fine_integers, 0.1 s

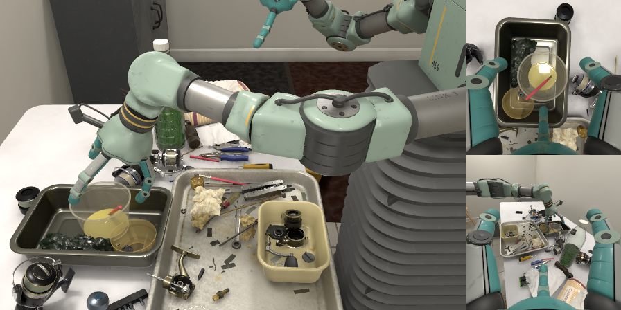R 465 -179 309, 43 90 -7, 81 -42 -41, 142, tips 0 -82 147, 71 41 147, -71 41 147. L 761 190 117, 50 -2 -87, 43 -86 26, 126, tips 0 71 146, 61 -35 147, -61 -35 147. Camera 525 812 625, 0 -81 -59, -100 0 0
46458,-17947,30870,-16780,-6141,-11888,14210,0,-8181,14669,7068,4079,14675,-7068,4079,14675,76113,18984,11671,27988,7488,7392,12575,0,7125,14630,6129,-3526,14657,-6129,-3519,14656

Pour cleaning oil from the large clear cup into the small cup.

46451,-17953,30873,-16781,-6152,-11898,14210,0,-8180,14669,7068,4079,14675,-7068,4079,14675,76103,19022,11667,27987,7490,7402,12600,0,7143,14625,6171,-3503,14707,-6177,-3519,14696
